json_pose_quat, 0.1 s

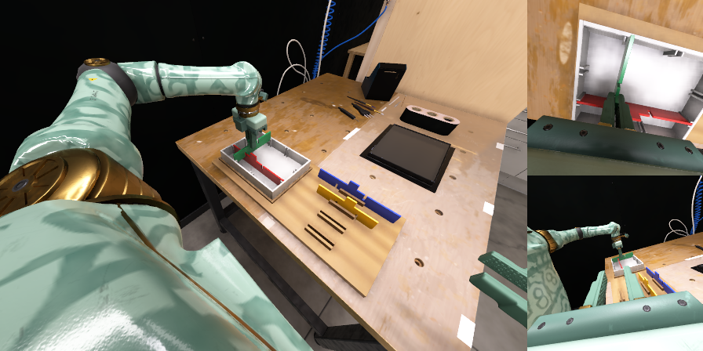R 377 -101 227, 11 99 0, 99 -11 -1, 30. L 454 440 85, 5 1 -100, 0 -100 -1, 4. Base. Head 46 48. Camera 138 57 468, 47 48 -74, 72 -70 0
{"right": {"position": [0.377, -0.101, 0.227], "rotation": [0.475, -0.529, -0.466, -0.526], "gripper": 0.030}, "left": {"position": [0.454, 0.440, 0.085], "rotation": [0.003, -1.000, -0.002, -0.023], "gripper": 0.004}, "base": [0.000, 0.000, 0.000], "head": [0.798, 0.838]}

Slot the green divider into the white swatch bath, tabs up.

{"right": {"position": [0.378, -0.101, 0.227]}, "left": {"position": [0.455, 0.440, 0.070], "rotation": [0.004, -1.000, -0.002, -0.006], "gripper": 0.000}}
